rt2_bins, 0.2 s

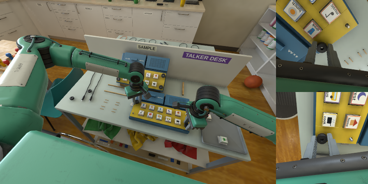R 418 -152 54, -1 0 -100, 97 25 -1, 25. L 491 124 52, 0 -1 -100, -61 79 0, 24. Base. Camera 128 19 575, 63 17 -76, 26 -97 0

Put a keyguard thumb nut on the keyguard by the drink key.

0 128 128 128 128 128 128 235 128 128 129 128 129 46 235 128 128 128
